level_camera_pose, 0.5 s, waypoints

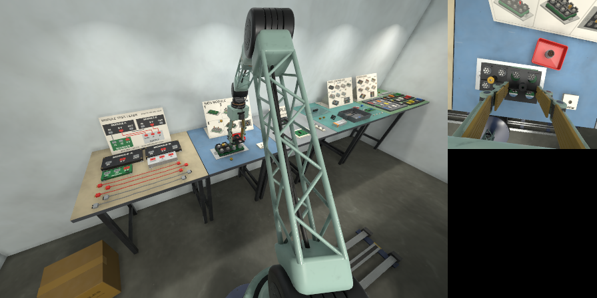R 91 636 942, 0 100 -1, 91 0 42, 80. Camera 1594, 0 62 79, 100 0 0
R523659486500600499591500542080

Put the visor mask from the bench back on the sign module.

R523660486500600500591500542071
